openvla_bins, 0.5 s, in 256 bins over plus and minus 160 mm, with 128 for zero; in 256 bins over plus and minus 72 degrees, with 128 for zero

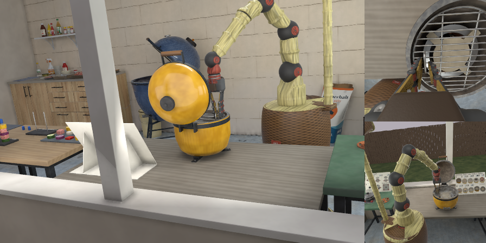R 186 -42 1903, 12 96 24, -89 0 46, 17. Base. Camera 671, -11 -96 -25

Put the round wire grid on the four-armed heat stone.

126 114 124 128 128 128 110 128 128 128
